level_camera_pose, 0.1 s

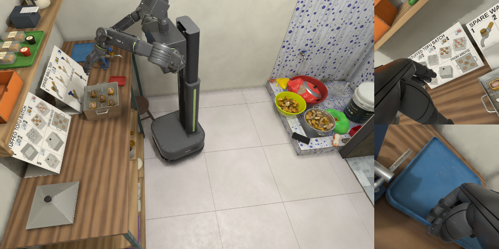R -680 1249 1702, 0 100 1, -100 0 -1, 0, tips 9 32 104, 20 41 105, 5 43 105, -9 36 47, -18 35 43. L -476 829 994, 0 100 0, 91 0 42, 81, tips 13 10 103, 18 -89 104, 3 -90 105, -11 -90 102, -24 -88 86. Base. Camera 1266, 0 80 60, 100 0 0
R330812676500600501400500499000t500500500i500500500m500500500r500500500l500500500 L381707499500600500591500542081t500500500i500500500m500500500r500500500l500500500 B500500500

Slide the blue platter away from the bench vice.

R322812678500600500400500500000t508519492i497492496m500495498 L381707498500600500591500542081 B500500501
